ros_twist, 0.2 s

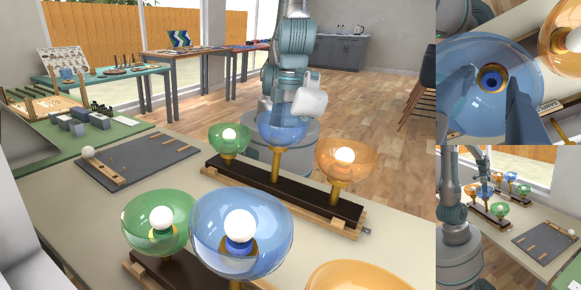R 284 341 200, 2 6 -100, 29 96 6, 61. Base. Camera 737 805 484, -43 -79 -44, -88 47 1

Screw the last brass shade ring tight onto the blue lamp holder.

twist: {linear: {x: -0.063, y: 0.002, z: 0.004}, angular: {x: 0.03, y: 0.00, z: 2.13}}
gripper: {position: 0.061}
cmd_vel: {linear: {x: 0.000, y: 0.000}, angular: {z: 0.00}}
